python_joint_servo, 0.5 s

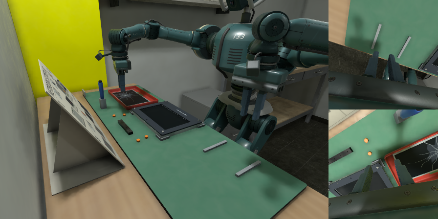R joints 103 26 -105 71 -76 85 -129, 565 -161 131, 0 0 -100, -16 -99 0, 50. L joints 120 77 -107 115 -79 98 -130, 374 361 182, 0 0 -100, 21 -98 0, 22. Torso joints 388. Base. Camera 793 647 392, -44 -80 -41, -88 48 2
right.servo_j([1.794, 0.458, -1.839, 1.233, -1.323, 1.478, -2.248])
right.gripper.move(0.050)
left.servo_j([2.102, 1.346, -1.874, 2.011, -1.374, 1.718, -2.265])
left.gripper.move(0.022)
torso.move(0.388)
base.move(0.000, 0.000, 0.000)

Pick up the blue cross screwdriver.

right.servo_j([1.790, 0.324, -1.826, 0.679, -1.299, 1.616, -2.395])
